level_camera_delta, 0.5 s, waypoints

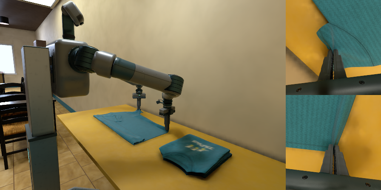R 201 463 1121, 5 100 4, 76 -7 64, 4. L -29 434 1537, 0 100 8, -98 2 -18, 4. Base. Camera 1293, 1 18 98, 100 -3 0

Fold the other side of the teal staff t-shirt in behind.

R485478488507500492496 L467445469519481503496 B500500500
